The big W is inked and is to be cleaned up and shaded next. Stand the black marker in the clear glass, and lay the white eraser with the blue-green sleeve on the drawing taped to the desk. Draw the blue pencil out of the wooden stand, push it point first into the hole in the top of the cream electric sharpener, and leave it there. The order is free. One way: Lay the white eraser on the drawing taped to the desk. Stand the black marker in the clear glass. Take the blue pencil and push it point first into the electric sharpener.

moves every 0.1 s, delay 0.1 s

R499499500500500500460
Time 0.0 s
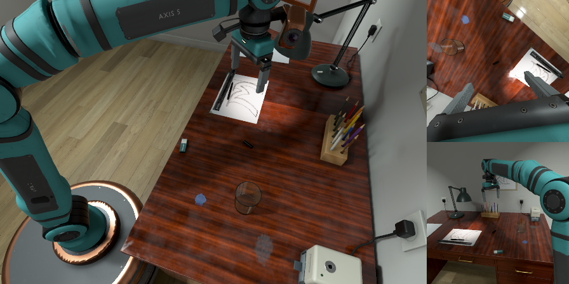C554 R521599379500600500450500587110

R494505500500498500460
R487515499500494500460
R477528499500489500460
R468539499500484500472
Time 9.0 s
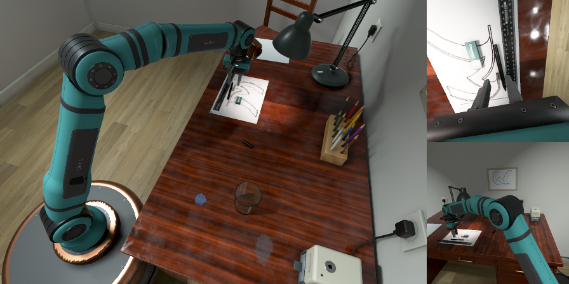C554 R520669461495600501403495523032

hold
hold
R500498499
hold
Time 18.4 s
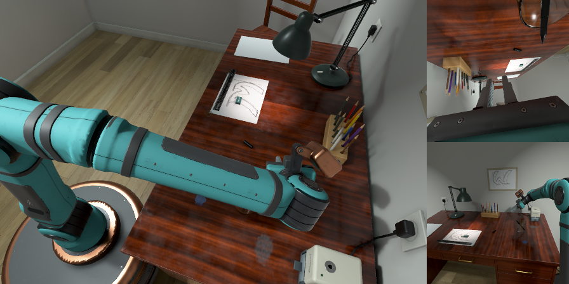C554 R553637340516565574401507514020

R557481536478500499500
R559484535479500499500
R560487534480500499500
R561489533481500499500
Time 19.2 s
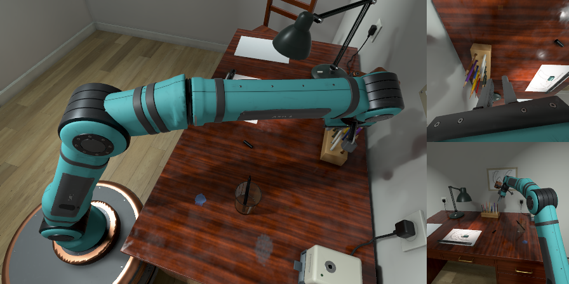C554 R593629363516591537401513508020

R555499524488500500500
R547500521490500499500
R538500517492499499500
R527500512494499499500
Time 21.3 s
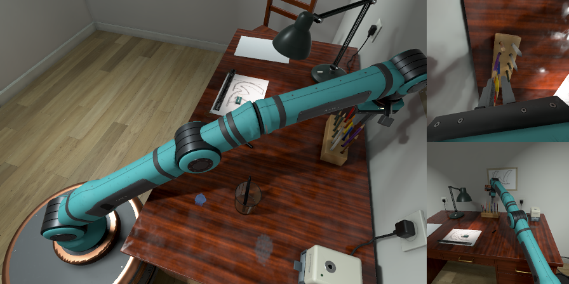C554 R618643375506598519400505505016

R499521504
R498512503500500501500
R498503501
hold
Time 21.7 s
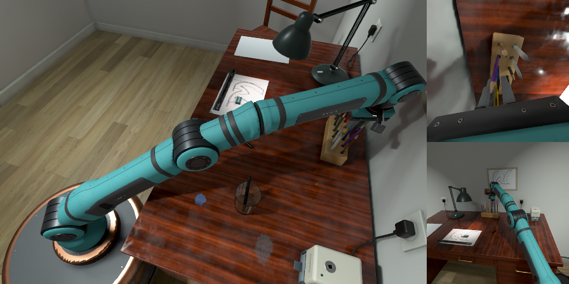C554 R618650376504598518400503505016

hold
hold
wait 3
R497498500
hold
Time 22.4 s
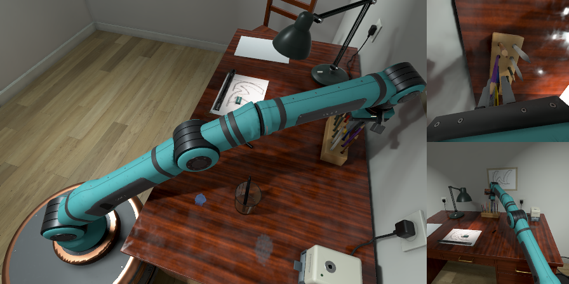C554 R618650376503598518400502505016

hold
hold
hold
R499499500500500500484
hold
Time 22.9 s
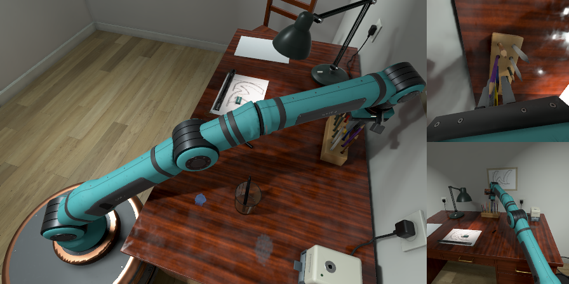C554 R618650376503598518400502505016

R498498500
hold
R497492500500500498500
R494481500501500496500
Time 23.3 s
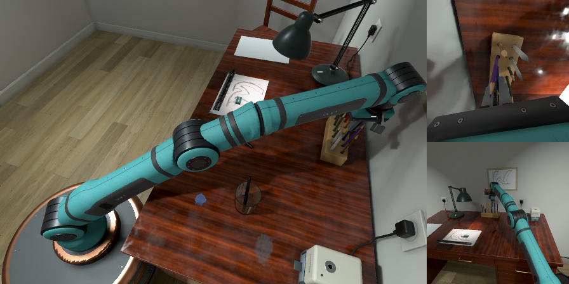C554 R618650376503598518400502505006

R492469499501500493500
R490460499502500491500
R489455498502500490500
R489451498502500490500
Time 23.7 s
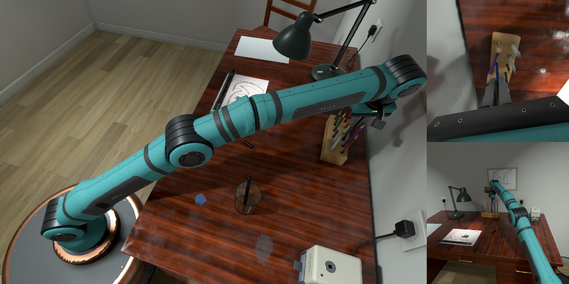C554 R616641376510597520401509505006

R488446498502500489500
R487439498503500488500
R483436497502499487500
R478437495501499487500
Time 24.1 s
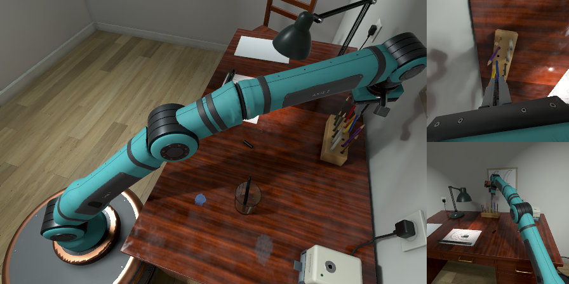C554 R612623375522595522402521506006

R467453493496497491500
R454478490490496498500
R445504487484495504500
R444523486481494507500
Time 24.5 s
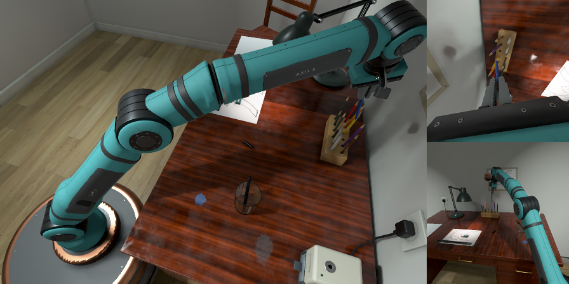C554 R601610372529594518405530501006

R449534484479494508500
R457540483479493509500
R466546483479494509500
R474552483479494509500
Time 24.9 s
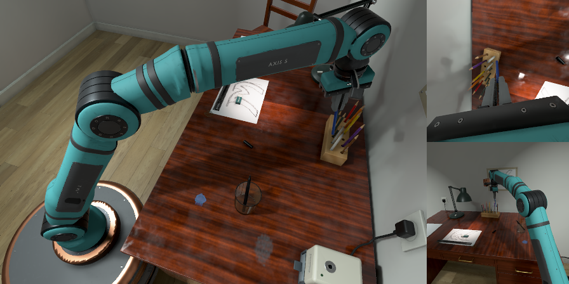C554 R586621367521598498403520488006

R483556483480494509500
R490558482481494508500
R496553485483495507500
R499544488486496505500
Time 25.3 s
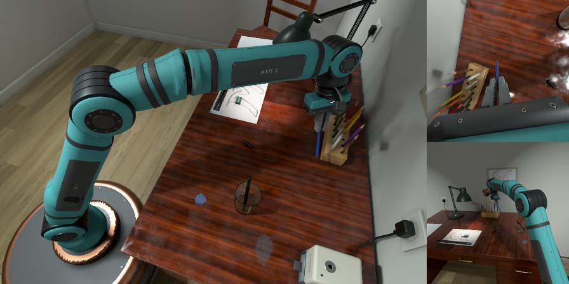C554 R580640361512597477403507478006

R500529492490497504500
R500515495
R499505498
hold
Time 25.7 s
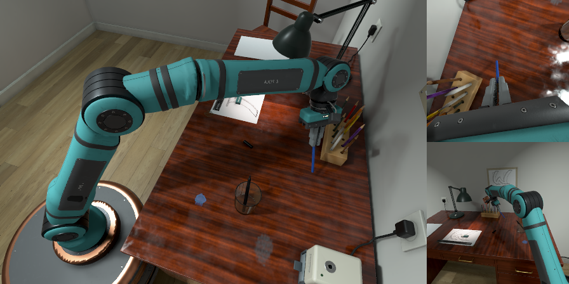C554 R581650359509594467403500475006

hold
R499507502501500500500
R499517505502500500500
R498523512505500501500
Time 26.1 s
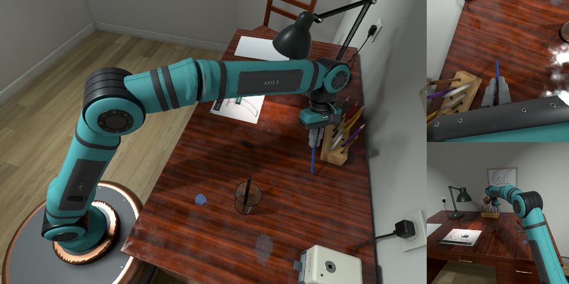C554 R581651359509594467403500475006

R495524520508500501500
R493523524511500502500
R493527526513500503500
R494530523513500503500
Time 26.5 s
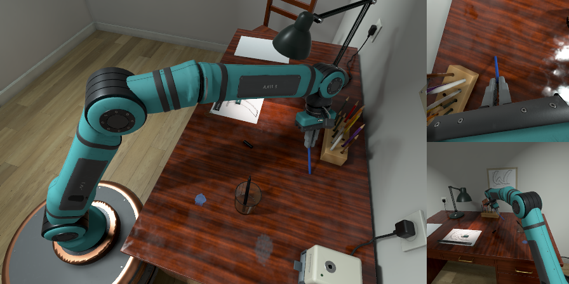C554 R580658364508596473403501475007

R494531520513500503500
R494533517514500503500
R495533514514500504500
R496533511513500504500
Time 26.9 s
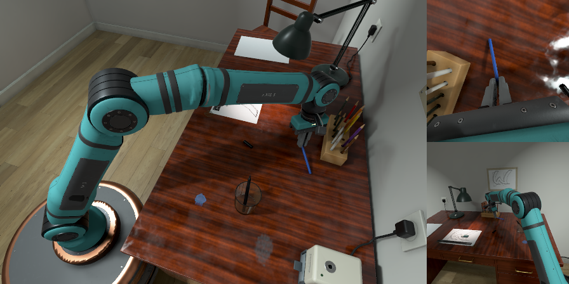C554 R578667371504599486403501475007

R497530508512500503500
R498521504
R498511502
R498504501503500501500
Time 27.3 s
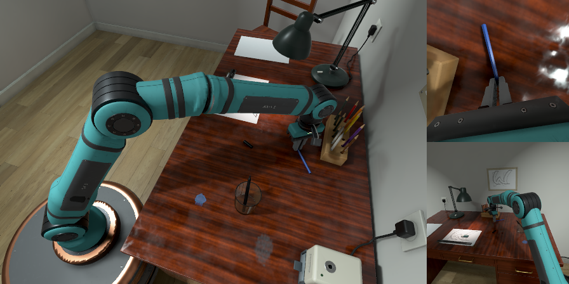C554 R577677374501600498403501475007

hold
hold
R499500501502500501512
hold
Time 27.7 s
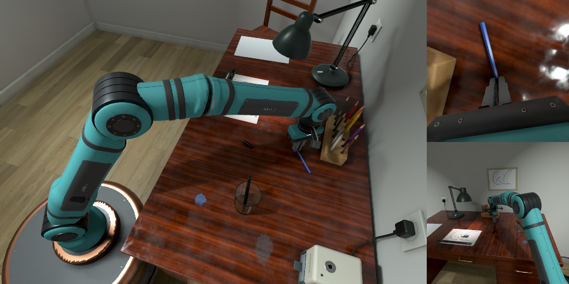C554 R577678374501600499403501474006

hold
hold
R499498499
R501498493
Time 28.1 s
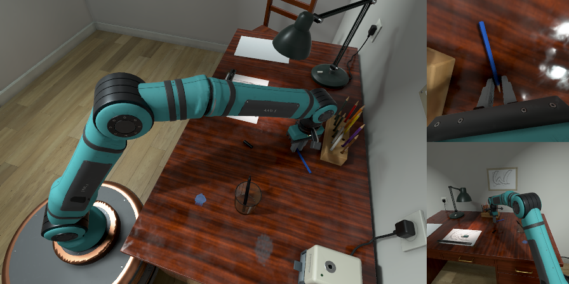C554 R577678374500600500403500474018

R503499484
R505499475
R506499470
R506498472
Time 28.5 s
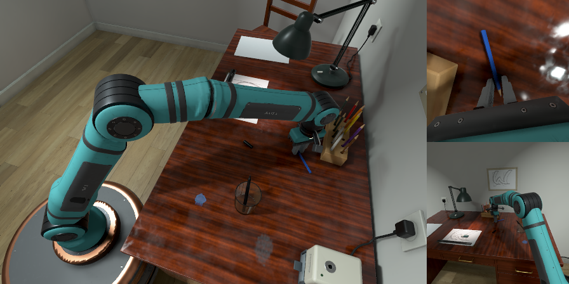C554 R578679370500600501403500474018

R505498477
R503498485
hold
hold
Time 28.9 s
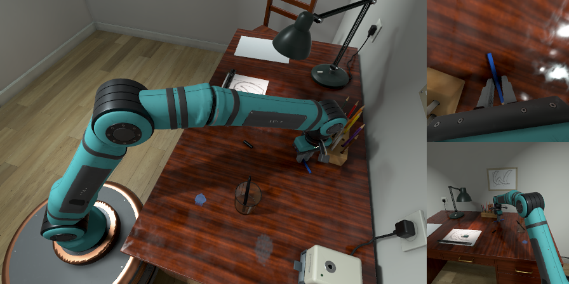C554 R580679361500600501403500474018

hold
R499498501500500500482
hold
hold
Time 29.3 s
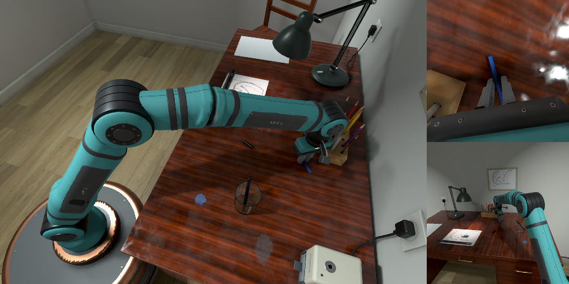C554 R581678361500600501403500474008

hold
R498497500
R498486498499500499500
R498472494497500499500
R496460482492501497500
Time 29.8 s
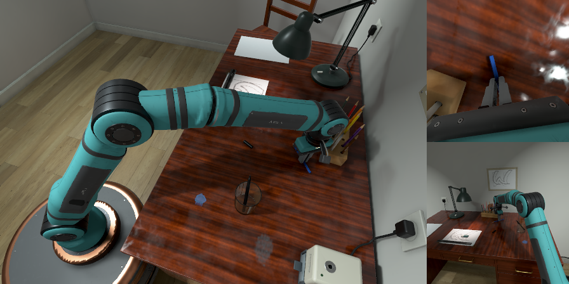C554 R580677361500600500403500474007

R494456469486501496500
R492458458481500495500
R492460452478500495500
R492464450476500494500
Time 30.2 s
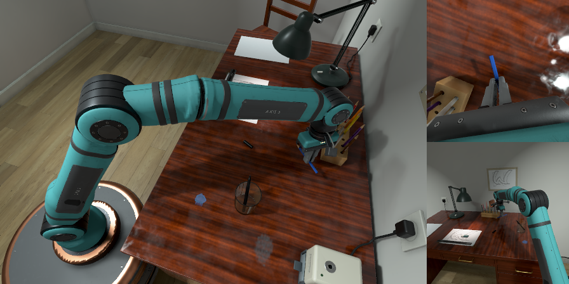C554 R579663351505599485403501475007

R492465450475500494500
R491465450475500494500
R491465451476500494500
R491464451476500494500
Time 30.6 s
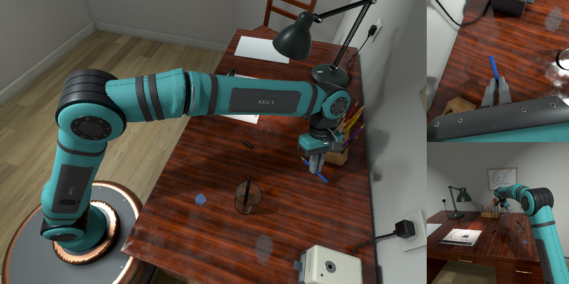C554 R577652334511591460403500475007

R491464451476500494500
R491463451476500494500
R492464451476500494500
R491466451476501494500
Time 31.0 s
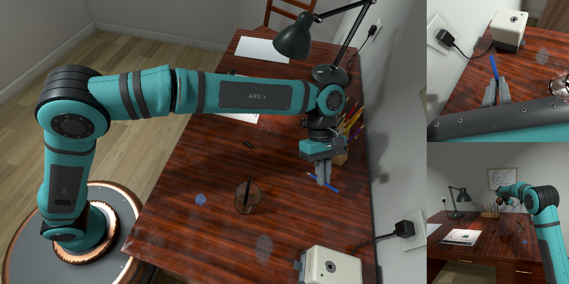C554 R574640316517574435403500475007

R491468451476501493500
R490472451475500493500
R491474452475500494500
R490478452476500494500
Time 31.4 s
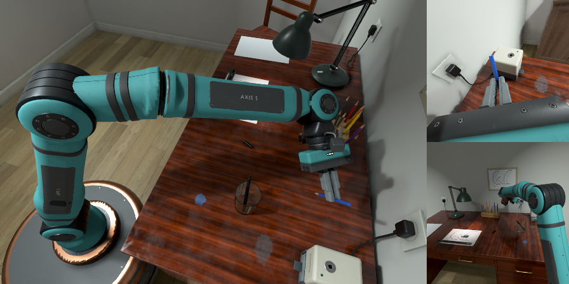C554 R571630300522552418403501475007

R491481452476500494500
R490485452476500494500
R490488454476500494500
R490492455477500494500
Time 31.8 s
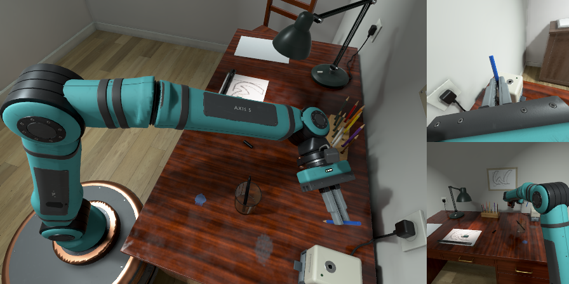C554 R569625286524531408403500475007

R491495458478500494500
R492497465482500495500
R493498474486500497500
R495498485491500498500
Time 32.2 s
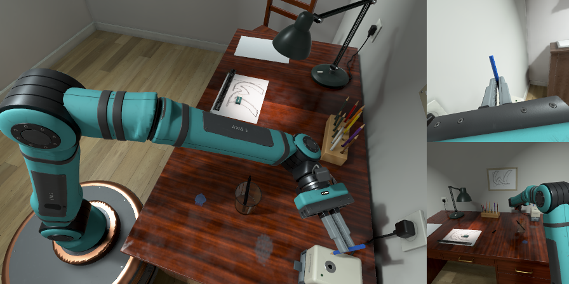C554 R566624271525505403403500475007

R496498492
R498498496
hold
hold
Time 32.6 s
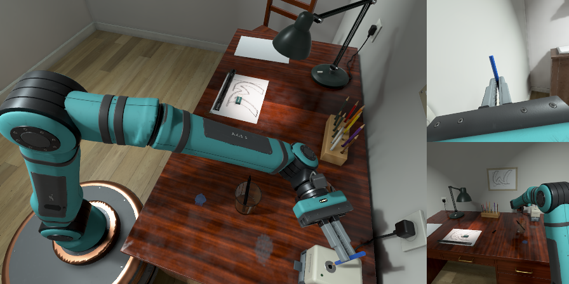C554 R566624269525501403403500475007

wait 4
R499498501
hold
hold
R500506501
R501512500
R501518500
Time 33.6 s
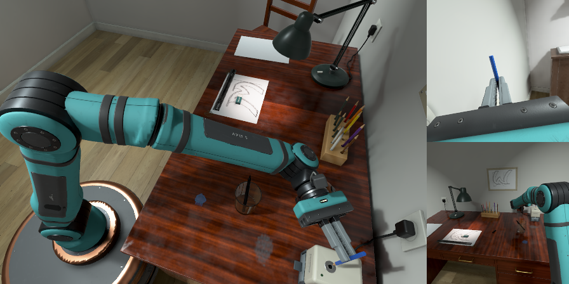C554 R566624269525501403403500475007

R500518500
R499517500
R499516501
R499516501
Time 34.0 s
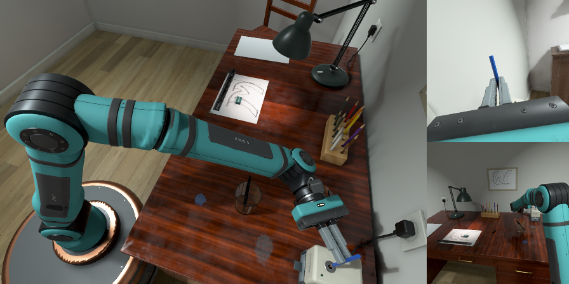C554 R567631269525501403403500475007

R499517501
R499517500
R499516500
R499511500500500500500
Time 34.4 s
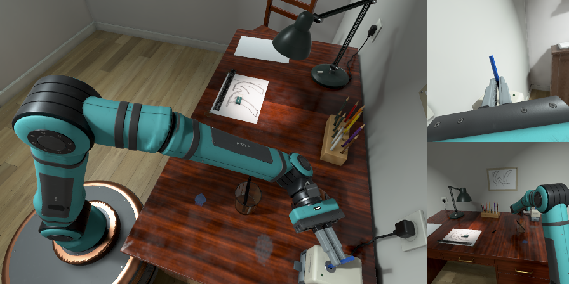C554 R567637269525500403403500475007

hold
hold
R500506500501500501527
hold
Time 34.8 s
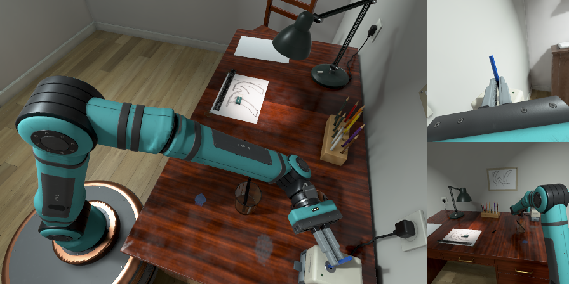C554 R566638269525499403403501475007

hold
hold
R497496502
R496494509
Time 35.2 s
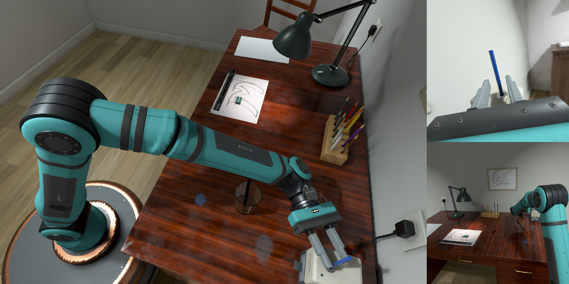C554 R567640269525500403403500475034

R494490518
R492483527
R491478531
R492477528
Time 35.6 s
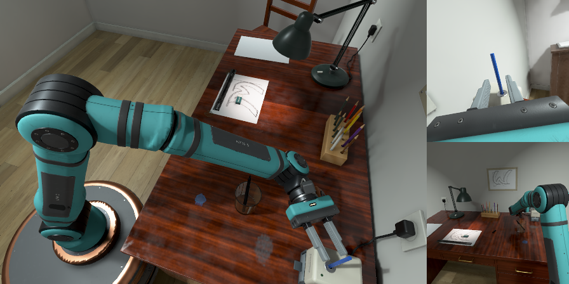C554 R565637275525500403403500475034

R493479522
R495485513
hold
hold
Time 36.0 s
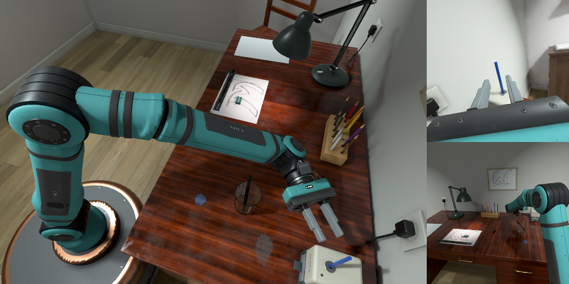C554 R563631282525500403403500475034

hold
hold
hold
hold
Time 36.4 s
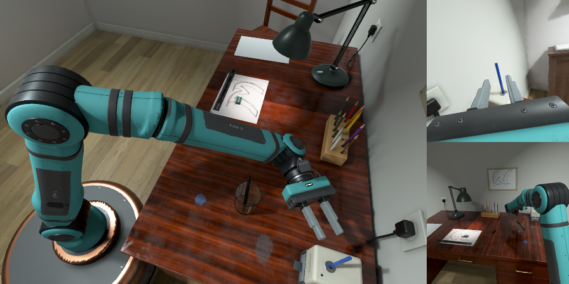C554 R563631282525500403403500475034

hold
hold
hold
hold
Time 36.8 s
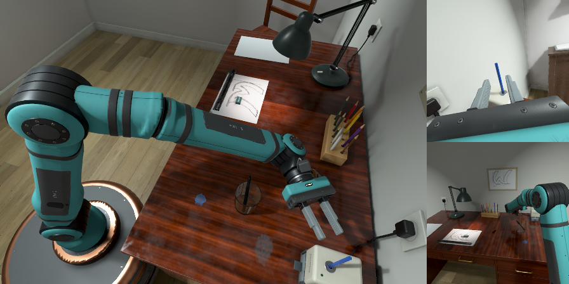C554 R563631282525500403403500475034

done
